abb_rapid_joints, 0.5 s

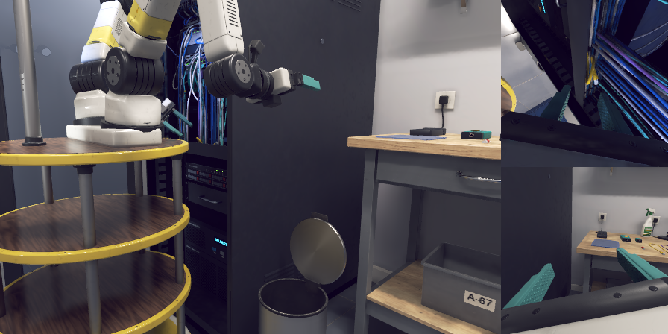R joints 85 26 -1 132 84 87 -4, 369 -480 1041, 98 17 -7, 18 -94 28, 110. L joints 37 25 -2 145 79 49 -52, 429 162 920, 45 -69 -58, 70 -13 70, 49. Camera -313 -1053 988, 67 73 -16, 74 -68 1
T_ROB_R: MoveAbsJ [84.8,26.4,-0.5,132.3,84.0,86.7,-4.0], vmax, fine, tool0;
T_ROB_R: g_MoveTo 110.0;
T_ROB_L: MoveAbsJ [37.3,24.6,-2.0,145.2,79.4,49.4,-52.4], vmax, fine, tool0;
T_ROB_L: g_MoveTo 49.3;

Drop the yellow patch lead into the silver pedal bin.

T_ROB_L: MoveAbsJ [31.9,27.9,1.4,145.3,92.7,42.5,-59.1], vmax, fine, tool0;
T_ROB_L: g_MoveTo 31.6;
